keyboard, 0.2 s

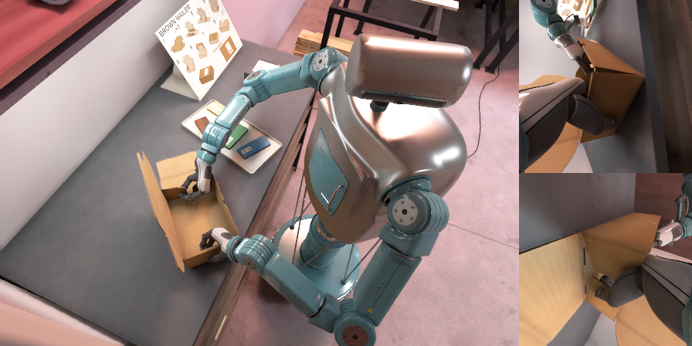R -203 921 523, -80 54 -25, 40 19 -90, 0, tips 16 37 123, 21 50 125, 7 47 124. L -100 923 326, -52 82 -24, 41 0 -91, 15, tips 17 -32 124, 21 -62 126, 5 -62 126. Base. Camera 957, 4 83 55, 100 -5 0

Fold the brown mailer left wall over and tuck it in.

R> thumb -1 -4 3 index 0 2 2 L> x2
